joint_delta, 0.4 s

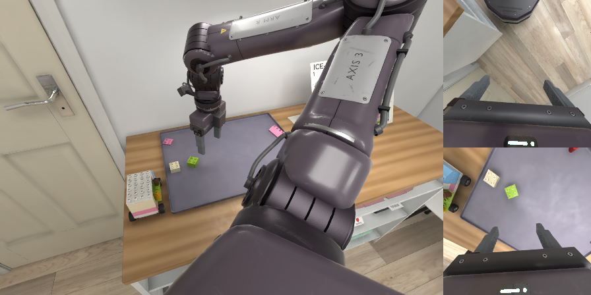R joints 15 125 -23 118 -68 27 -65, 334 -472 133, 0 1 -100, -7 -100 -1, 76. L joints 121 21 -115 93 -76 28 159, 504 89 140, 0 0 -100, 0 100 0, 110. Torso joints 629. Base. Head -63 43. Camera 92 -76 545, 33 -65 -69, -89 -45 0

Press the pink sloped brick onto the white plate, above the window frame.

R555547320415556526175500 L500500500499500500500500 B500500500
